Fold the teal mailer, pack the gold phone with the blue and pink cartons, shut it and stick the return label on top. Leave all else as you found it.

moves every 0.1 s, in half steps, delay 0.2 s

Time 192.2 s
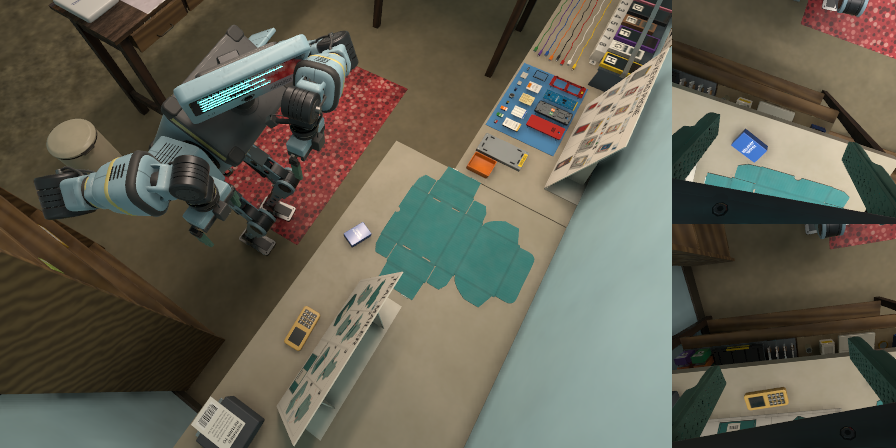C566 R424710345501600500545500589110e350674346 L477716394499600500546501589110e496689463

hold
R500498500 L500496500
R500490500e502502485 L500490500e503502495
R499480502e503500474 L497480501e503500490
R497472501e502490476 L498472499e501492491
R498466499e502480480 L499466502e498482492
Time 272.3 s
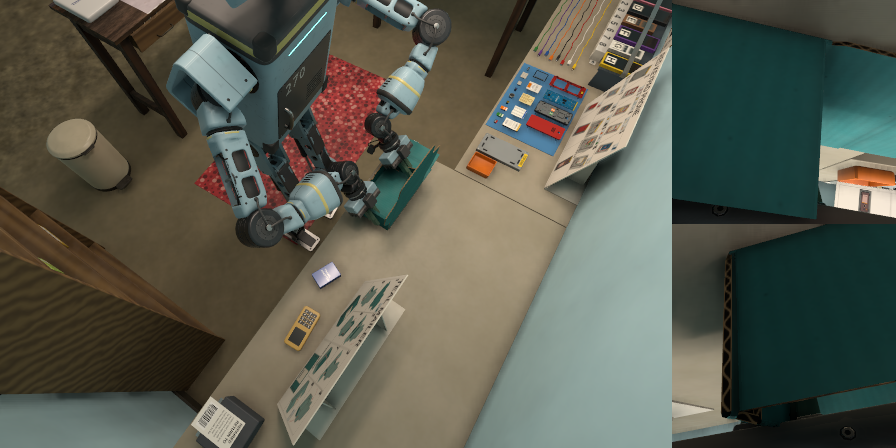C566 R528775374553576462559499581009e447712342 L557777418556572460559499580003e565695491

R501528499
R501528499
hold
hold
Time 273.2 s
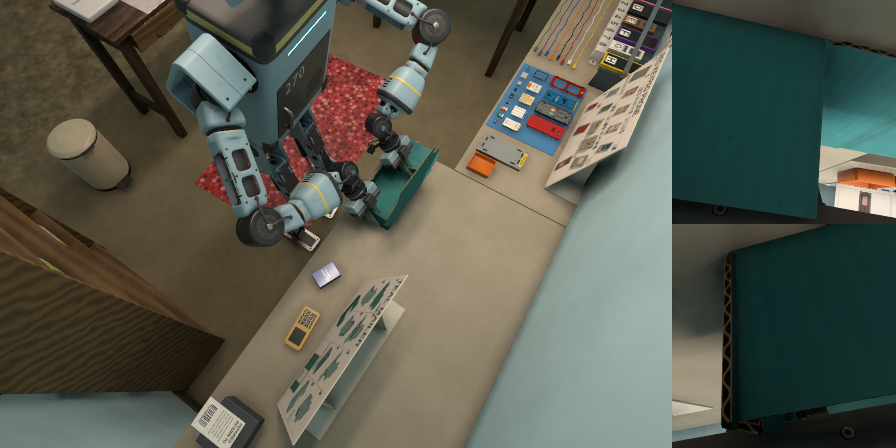C566 R529775373553575461558501581014e448712342 L557777418556573460559499581003e565695491

hold
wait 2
R500524500
R500518500493504495500
R500512500
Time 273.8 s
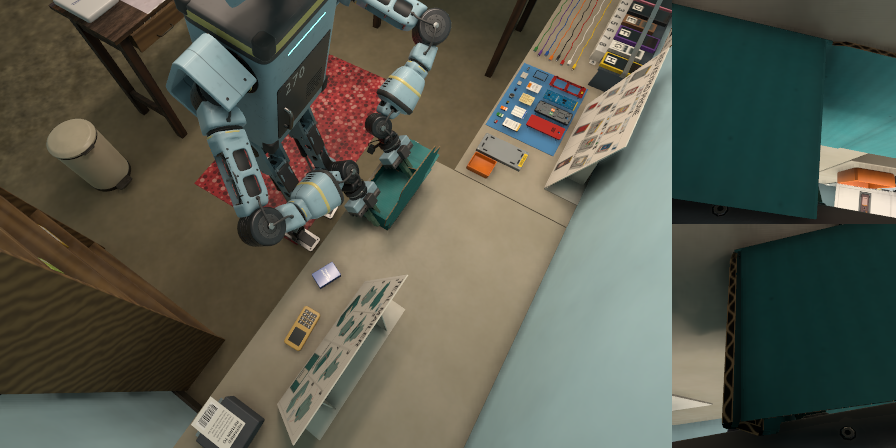C566 R529775373552575460557504582015e449712342 L557777418556573460559499581003e565695491

R500508500493504498500
R500506500
R500506503
R499506501496502498500
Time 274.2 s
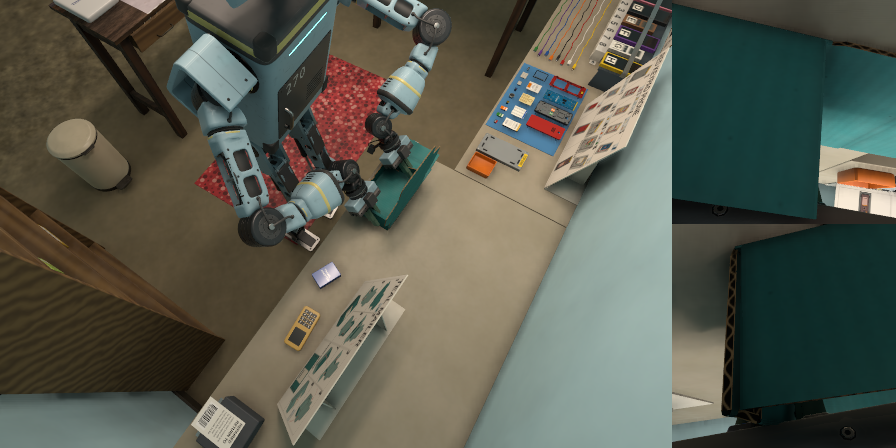C566 R529775373552575459558504581014e449712342 L557777418556573460559499581003e565695491

R499506501
hold
R499506501500502500500
hold
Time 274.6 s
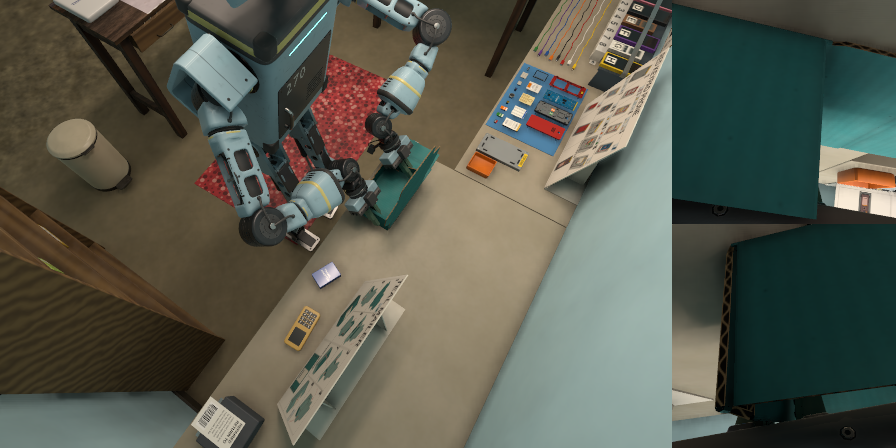C566 R529774373552574458558505581014e449712343 L557777418556573460559499581003e565695491

hold
R499504501501500499493
R499500501506500497493
R499498501506500497494
R499500501504502499495
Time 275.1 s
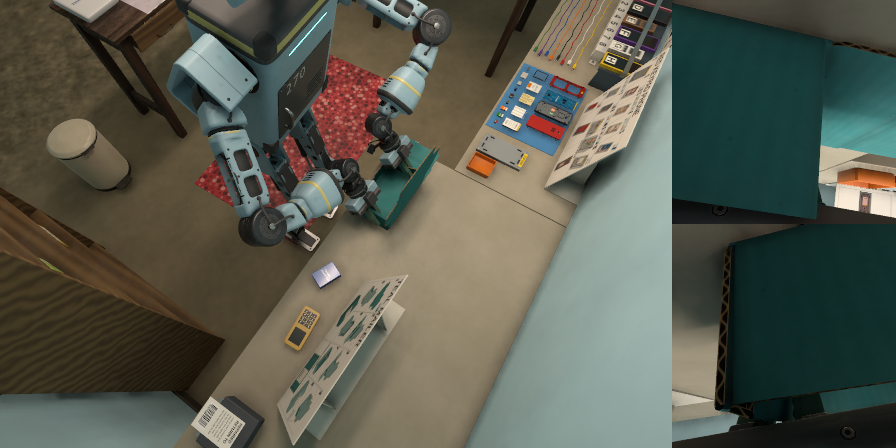C566 R529774373553574460559502581010e448712342 L557777418556573460560499580003e565695492

R500502500503502500495
hold
hold
hold
hold
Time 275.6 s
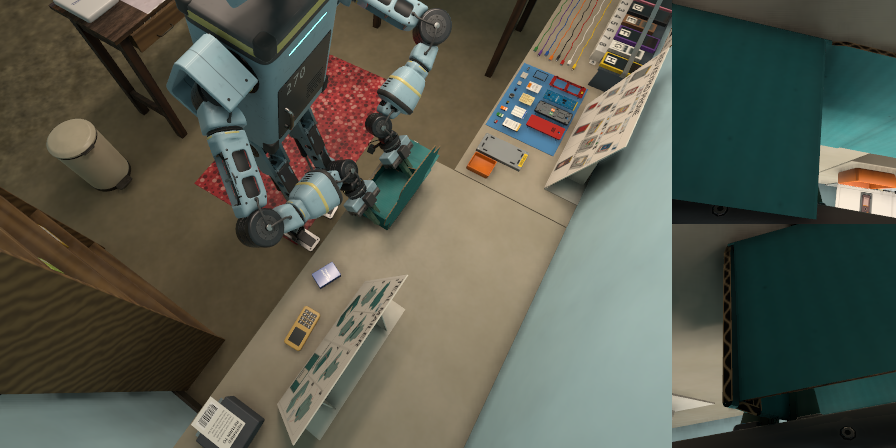C566 R528774374554575461559500581009e447712342 L557777418555573460560499580003e565695492

R501506501500500500507
R501512501e504500502
R501516501499500499500
R503522500497500497500
R501528499496500496507
R501532499497500494500
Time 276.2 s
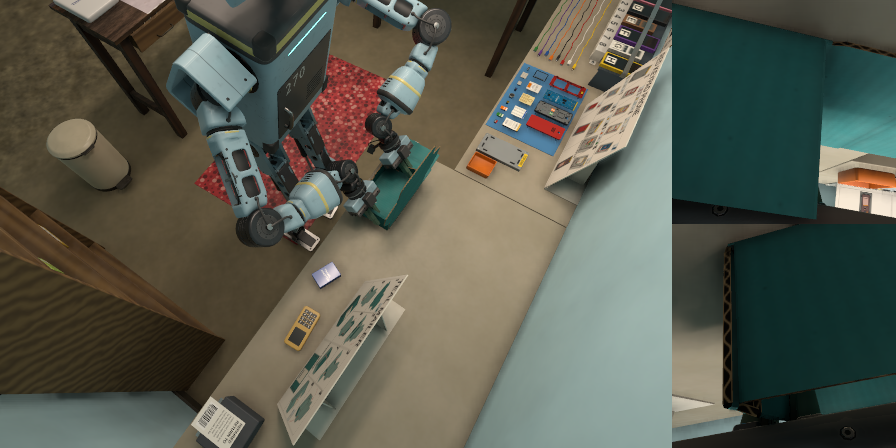C566 R529774373554574460559500581010e447712342 L557777418556573460560499580003e565695491

R501536499
R500536500
R500536500
hold
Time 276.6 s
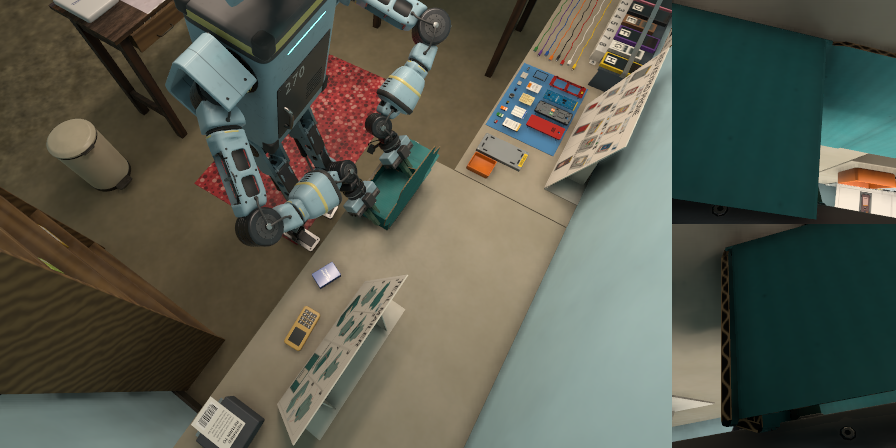C566 R529775373555573460559500581010e447712342 L557777418556573460560499580003e565695491

hold
R503534500496500496521
hold
hold
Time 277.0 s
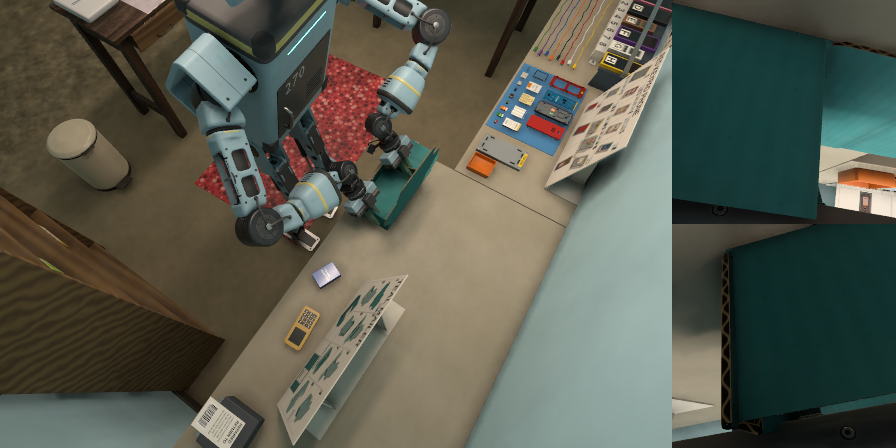C566 R529775373555574461559499581010e447712342 L557777418556573460560499580003e565695491

hold
hold
hold
R502530496
